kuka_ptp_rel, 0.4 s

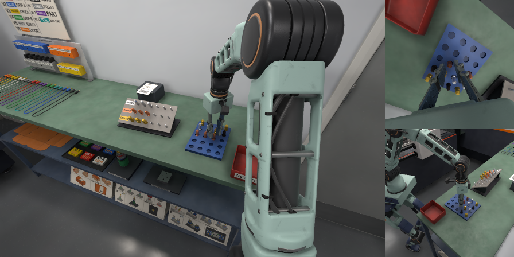R joints 9 28 4 95 -2 58 -21, 537 -50 56, -1 0 -100, -28 96 1, 27. Torso joints 298. Base. Camera 3 123 562, 74 -11 -66, -15 -99 0

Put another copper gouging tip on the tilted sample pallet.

PTP_REL {A1 -0.06, A2 1.33, A3 -0.07, A4 1.11, A5 -0.11, A6 -2.45, A7 0.09}
